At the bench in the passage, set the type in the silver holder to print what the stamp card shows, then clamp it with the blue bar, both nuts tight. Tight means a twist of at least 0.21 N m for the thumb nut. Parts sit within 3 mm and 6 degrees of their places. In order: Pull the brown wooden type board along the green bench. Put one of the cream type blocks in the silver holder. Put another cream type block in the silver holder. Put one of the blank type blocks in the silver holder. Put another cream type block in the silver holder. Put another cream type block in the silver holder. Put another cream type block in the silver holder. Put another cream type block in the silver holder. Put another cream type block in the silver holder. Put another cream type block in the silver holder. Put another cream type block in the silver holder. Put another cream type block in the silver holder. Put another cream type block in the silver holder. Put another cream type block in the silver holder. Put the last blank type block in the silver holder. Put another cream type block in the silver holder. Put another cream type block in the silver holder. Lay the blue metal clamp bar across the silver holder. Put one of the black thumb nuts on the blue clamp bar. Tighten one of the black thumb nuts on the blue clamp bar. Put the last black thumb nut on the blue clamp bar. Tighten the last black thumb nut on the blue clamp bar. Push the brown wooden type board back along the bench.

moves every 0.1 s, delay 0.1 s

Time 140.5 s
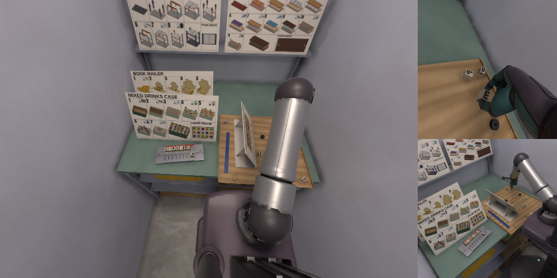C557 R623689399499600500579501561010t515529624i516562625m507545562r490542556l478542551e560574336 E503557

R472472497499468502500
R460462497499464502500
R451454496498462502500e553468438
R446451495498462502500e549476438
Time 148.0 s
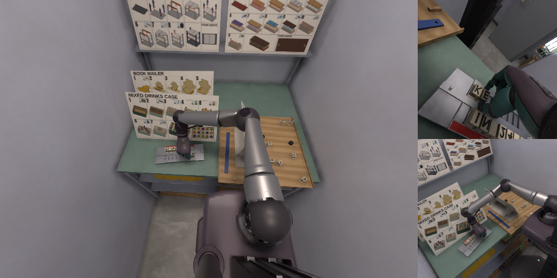C557 R469699351499600499514499401017t516524624i515567626m507545562r490543556l478542551e538616349 E503557

R501498500r500499504l501498505
R501493500t499501500m500499504r500498507l501499504
R501485499t499498500i499502500m500500502l501498504
R503471498500503500500m500500502r500499504l501498503e510488501
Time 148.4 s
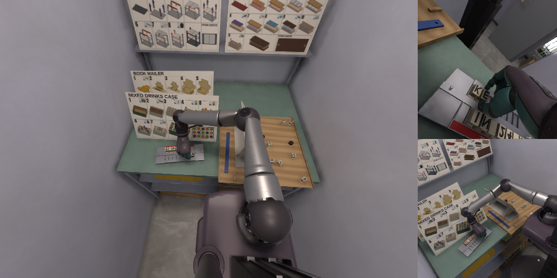C557 R469698351499600499514499401016t515525624i515568626m507544568r490541562l479540555e538616349 E503557

R508459495500507500500i500502500m500500502l500499503
R522451488500513499500m500500502r500500502
R538450479500517497500m500500502
R553457470500520495500m500500502l500501501e569465485
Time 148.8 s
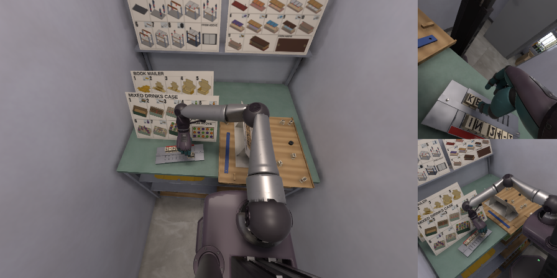C557 R473685349500600500504500400020t515523624i515571626m507544571r490540565l479538558e545609348 E503557

R561468465499520494500m500500502
R566478462498520494500m499500502
R568485461498520494500
R570490460497520493500m500500502e570476458
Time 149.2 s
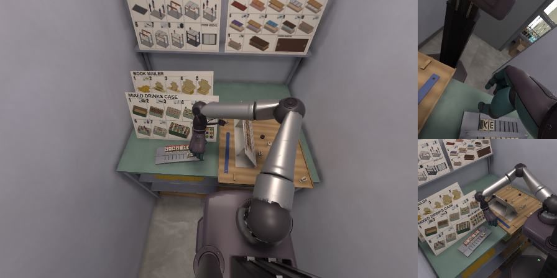C557 R494674338506600499480500402020t515523624i515571626m506544573r490540566l478539559e569597342 E503557

R570492461496522493500m500500501e567478451
R570494462495524493500e564480444
R571496465495526492500e559479437
R573499469495526493500e554483431
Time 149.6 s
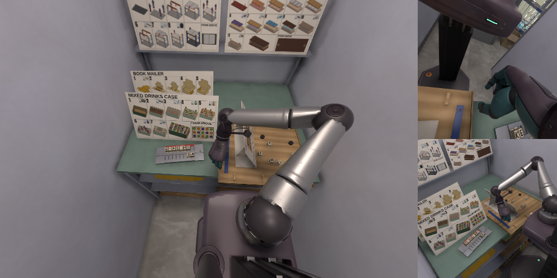C557 R519671325513599492454499411020t515523624i515571626m506543574r490540566l478539559e593588326 E503557

R575502475494524493500e547485429
R576506482495521494500e538489432
R577509488495517495500e530494438
R578512493496514496500
